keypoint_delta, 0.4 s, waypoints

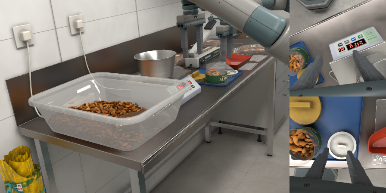R 380 405 1646, -1 100 0, 68 1 73, 46. L 177 310 1393, 0 100 0, -77 0 -64, 79. Base. Camera 508, -3 33 94, 99 10 0

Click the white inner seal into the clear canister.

R507521511503501501503500502 L501500500517500483479501518 B500500500
